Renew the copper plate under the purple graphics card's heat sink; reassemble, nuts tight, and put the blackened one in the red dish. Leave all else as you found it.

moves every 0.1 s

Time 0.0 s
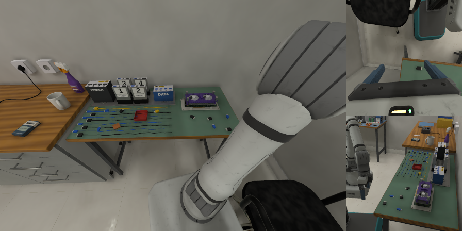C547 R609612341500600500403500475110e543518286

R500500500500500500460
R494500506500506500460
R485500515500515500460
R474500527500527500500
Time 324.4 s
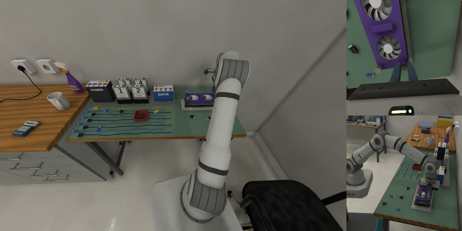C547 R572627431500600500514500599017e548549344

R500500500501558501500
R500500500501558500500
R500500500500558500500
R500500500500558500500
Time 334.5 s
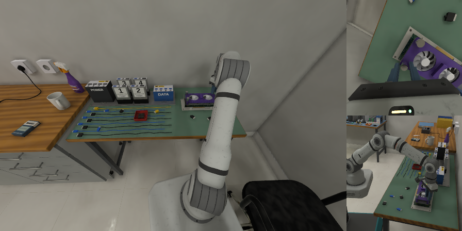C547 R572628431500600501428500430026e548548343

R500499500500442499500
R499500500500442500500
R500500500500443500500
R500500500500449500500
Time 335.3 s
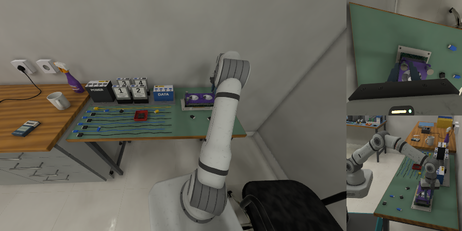C547 R572628431500600501532501405026e548548343

hold
R500499500500501500474
R500499500500505500500
R500500500500518500500
R500500500500534500500
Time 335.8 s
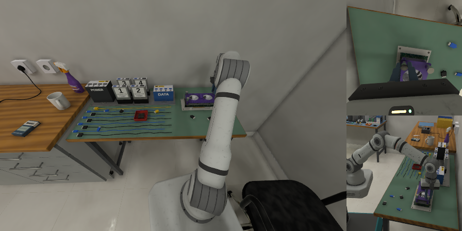C547 R572628431500600501522501402017e548548344

R500500500500547500500
R500500500500554500500
R500500500500557500500
R500500500500557500500
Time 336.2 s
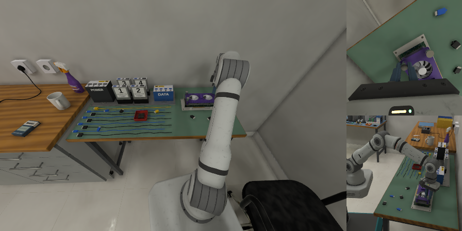C547 R572628431500600500452501413017e548549344

R500500500501557500500
R500500500501558500500
R500500500501558500500
R500500500500558501500
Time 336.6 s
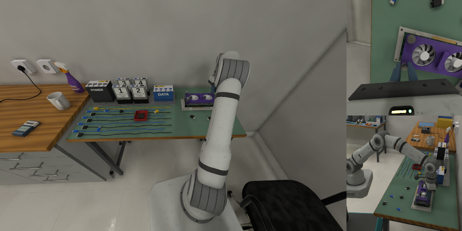C547 R572628431500600501403500476017e548548344

R500500500500558501500
R500500500500558500500
R500500500501558500500
R500500500501558500500
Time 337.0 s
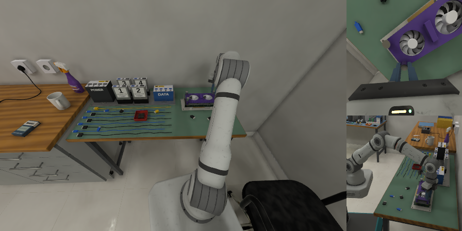C547 R572628431500600501416500555017e548548344

R500500500500558501500
R500500500500557501500
R500500500501557500500
R500500500501558500500
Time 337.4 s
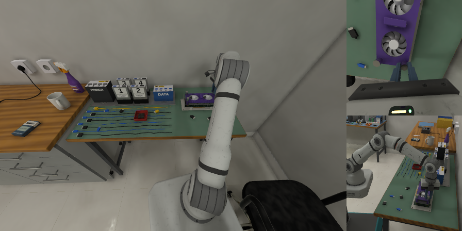C547 R572628431500600500482500598017e548549344

R500500500501558500500
R500500500501558501500
R500500500501558501500
R500500500500558500500
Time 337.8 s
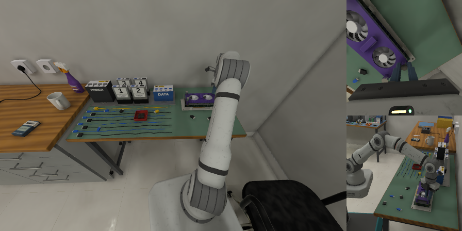C547 R572628431500600501561499580017e548548344

R500500500500558500500
R500500500500557500500
R500500500500551500500
R500500500500543500500
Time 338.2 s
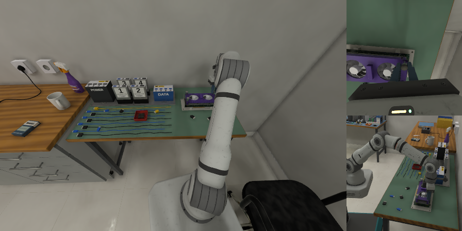C547 R572628431500600501599500513017e548549344

R500500500500526500500
hold
R500500500500502500500
hold
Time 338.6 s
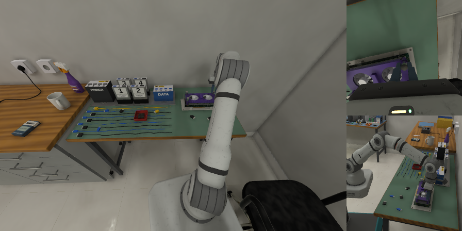C547 R572628431500600500599500490017e548549344

hold
R500500500500499500510
R500500500500495500509
R500500500500481500500
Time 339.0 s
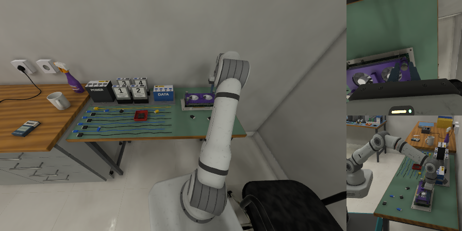C547 R572628431500600500600500495026e548549344

R500500500500466500500
R500499500500454500500
R500499500500447500500
R500500500500444500500
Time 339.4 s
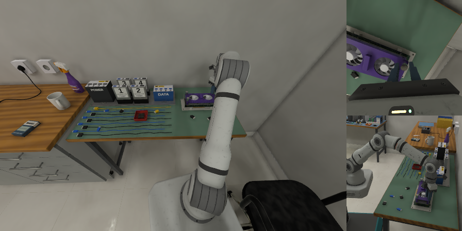C547 R572628431500600501581500558026e548549344

R500500499500443500500
R500500499500443500500
R500499500500442500500
R500500500500442500500
